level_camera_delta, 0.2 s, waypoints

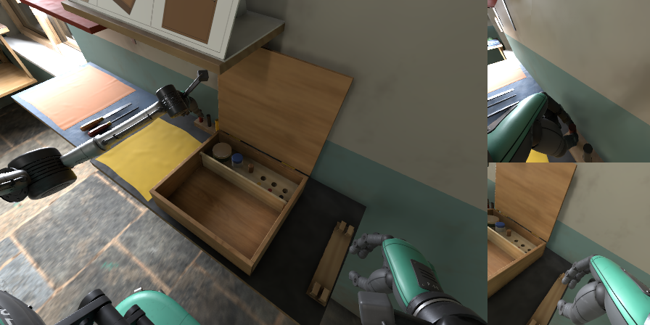R 208 413 110, -17 96 24, 42 -15 90, 26, tips 15 26 124, 24 67 126, 7 67 125, -10 40 66, -21 39 59. L -141 508 621, 39 86 32, 58 4 -81, 2, tips 15 -34 124, 16 -59 125, 7 -44 72, -10 -40 64, -21 -39 58. Base. Camera 566, 2 78 62, 100 -3 0

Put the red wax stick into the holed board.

R500500500500500500501t500500500i500500500m500500500r500500500l500500500 L500495500500500500498t501488496i502510497m500500497r500500497l501500498 B500500500
